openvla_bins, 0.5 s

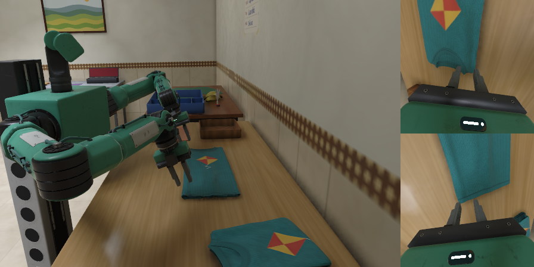R -54 153 983, 36 89 28, 93 -33 -13, 31. L -73 27 1396, 35 90 27, -93 33 14, 31. Base. Camera 497, -2 -96 -29

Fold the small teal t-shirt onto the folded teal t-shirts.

128 111 145 138 168 167 78 151 121 107 138 167 167 78 128 128 128
